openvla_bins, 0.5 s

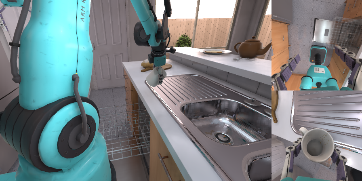R 123 -79 742, 11 61 78, 18 76 -62, 76. L -562 -298 659, 3 91 40, 85 -24 48, 116. Camera 1240, -3 -91 -40

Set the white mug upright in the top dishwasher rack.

63 110 178 107 117 57 145 128 128 128 128 128 128 255
